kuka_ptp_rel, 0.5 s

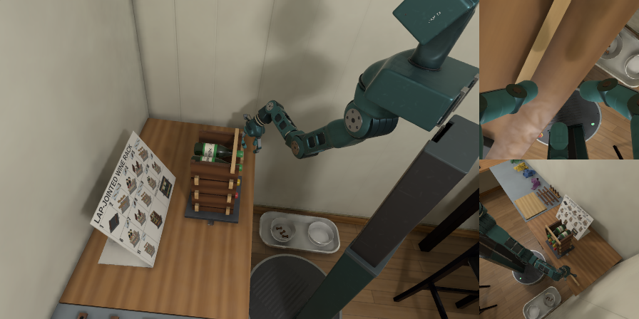R joints 23 30 64 38 -79 110, 557 -130 66, 0 1 -100, -71 -70 0, 47, tips 0 -32 152, 27 16 152, -27 16 152. Torso joints 782. Base. Camera -98 708 1026, 46 -54 -71, -69 -72 10

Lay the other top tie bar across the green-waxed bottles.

PTP_REL {A1 -0.02, A2 -0.12, A3 0.26, A4 -0.03, A5 -0.08, A6 0.09}
GRIP(47.5)
SET_base({forward 43.3, left 0.3, turn_left 0.89})
